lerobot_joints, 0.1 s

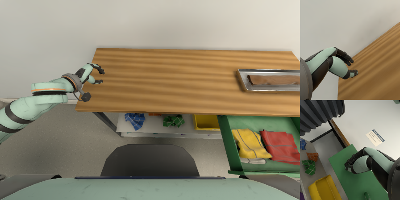R joints 2 78 -119 91 21 134 -84, 43 -430 766, 66 13 -74, 64 42 64, 0, tips 12 36 104, 18 44 105, 3 43 105. L joints 14 64 -19 138 37 -61 79, 447 210 960, 39 -30 -87, -90 9 -43, 23, tips 13 -21 104, 18 -57 105, 4 -57 105. Torso joints 248. Base. Head 0 55. Camera 123 -1 1355, 47 0 -88, 0 -100 0
{"right_j1.pos": 2.4, "right_j2.pos": 77.8, "right_j3.pos": -119.3, "right_j4.pos": 90.5, "right_j5.pos": 21.4, "right_j6.pos": 134.1, "right_j7.pos": -84.2, "right_grip.pos": 0, "right_thumb_x.pos": 12.3, "right_thumb_y.pos": 36.1, "right_thumb_z.pos": 103.8, "right_index_x.pos": 18.1, "right_index_y.pos": 43.6, "right_index_z.pos": 105.2, "right_middle_x.pos": 3.3, "right_middle_y.pos": 43.0, "right_middle_z.pos": 105.0, "left_j1.pos": 14.2, "left_j2.pos": 63.6, "left_j3.pos": -19.5, "left_j4.pos": 138.1, "left_j5.pos": 37.1, "left_j6.pos": -60.8, "left_j7.pos": 79.0, "left_grip.pos": 29, "left_thumb_x.pos": 12.7, "left_thumb_y.pos": -21.4, "left_thumb_z.pos": 104.1, "left_index_x.pos": 17.7, "left_index_y.pos": -57.3, "left_index_z.pos": 105.2, "left_middle_x.pos": 3.5, "left_middle_y.pos": -57.4, "left_middle_z.pos": 105.3, "t1.pos": 248.0, "forward.pos": 0.0, "left.pos": 0.0, "turn_left.pos": 0.0, "pan.pos": 0.0, "tilt.pos": 54.9}

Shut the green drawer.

{"right_j1.pos": 2.9, "right_j2.pos": 77.9, "right_j3.pos": -119.5, "right_j4.pos": 90.7, "right_j5.pos": 21.9, "right_j6.pos": 133.7, "right_j7.pos": -83.8, "right_grip.pos": 0, "right_thumb_x.pos": 12.9, "right_thumb_y.pos": 38.8, "right_thumb_z.pos": 103.3, "right_index_x.pos": 17.0, "right_index_y.pos": 40.2, "right_index_z.pos": 104.2, "right_middle_x.pos": 3.3, "right_middle_y.pos": 43.1, "right_middle_z.pos": 105.1, "left_j1.pos": 14.2, "left_j2.pos": 63.6, "left_j3.pos": -19.5, "left_j4.pos": 138.1, "left_j5.pos": 37.1, "left_j6.pos": -60.8, "left_j7.pos": 79.0, "left_grip.pos": 29, "left_thumb_x.pos": 12.7, "left_thumb_y.pos": -21.2, "left_thumb_z.pos": 104.1, "left_index_x.pos": 17.7, "left_index_y.pos": -56.9, "left_index_z.pos": 105.2, "left_middle_x.pos": 3.6, "left_middle_y.pos": -57.1, "left_middle_z.pos": 105.3, "t1.pos": 248.0, "forward.pos": 0.0, "left.pos": -0.1, "turn_left.pos": 0.0, "pan.pos": -0.1, "tilt.pos": 55.0}
